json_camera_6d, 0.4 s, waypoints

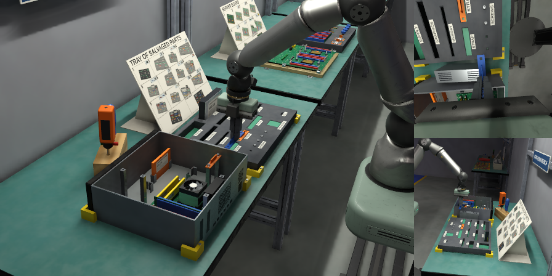R 84 -9 1377, -3 88 48, 90 24 -37, 2. Base. Camera 800, 3 -87 -49
{"arm": {"position": [0.084, -0.009, 1.377], "rotation": [0.441, -0.420, 0.793, 0.897, 0.240, -0.371], "gripper": 0.002}, "base": [0.000, 0.000, 0.000]}

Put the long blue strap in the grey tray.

{"arm": {"position": [0.131, -0.067, 1.510], "rotation": [0.441, -0.422, 0.792, 0.897, 0.241, -0.371], "gripper": 0.000}, "base": [0.000, 0.000, 0.000]}
